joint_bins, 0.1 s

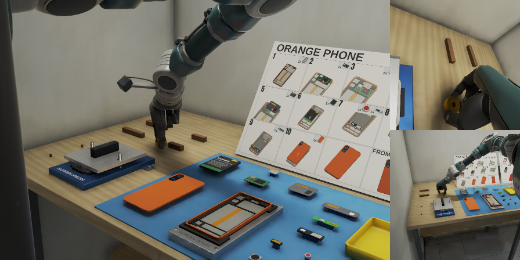R joints 63 89 -99 95 42 -27 64, 442 -526 29, 0 -2 -100, 93 -37 1, 12, tips 15 26 124, 16 64 125, 6 44 70, -10 40 63, -21 39 56. Torso joints 748. Base. Camera -471 23 409, 77 -55 -31, -58 -81 1

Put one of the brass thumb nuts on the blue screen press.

131 132 133 137 134 120 120 0 128 128 128 128 128 128 128 128 127 128 128 127 128 128 128 128 128 128 128
